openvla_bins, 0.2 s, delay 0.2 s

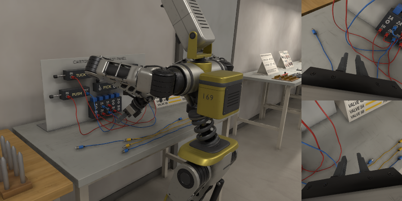R 80 -7 1503, -3 66 75, 94 -25 25, 32. L -157 97 1268, -70 61 37, 27 -25 93, 24. Base. Camera 526, 2 -96 -27

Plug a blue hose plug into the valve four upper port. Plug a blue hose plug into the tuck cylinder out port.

141 138 130 136 146 141 73 107 135 109 127 102 120 55 128 128 128
